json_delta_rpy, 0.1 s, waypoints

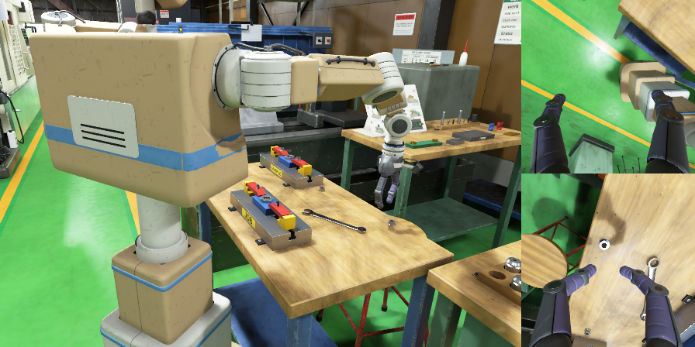R 484 -435 71, 0 1 -100, -96 28 0, 35, tips 0 -26 147, 0 25 147. L 325 399 221, 0 0 -100, 0 -100 0, 126, tips 0 75 146, 0 -74 147. Base. Camera -553 -601 520, 81 47 -35, 50 -86 1

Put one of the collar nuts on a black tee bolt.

{"right": {"position": {"x": 4.7, "y": -32.0, "z": -14.0}, "rotation": {"roll": -0.5, "pitch": 0.1, "yaw": 1.1}, "grip": 0.27, "thumb": {"thumb_x": 0.0, "thumb_y": 0.0, "thumb_z": 0.1}, "index": {"index_x": 0.0, "index_y": -0.1, "index_z": 0.1}}, "left": {"position": {"x": -0.1, "y": 0.1, "z": -0.6}}, "base": {"forward": 0.5, "left": -0.5, "turn_left": 0.0}}
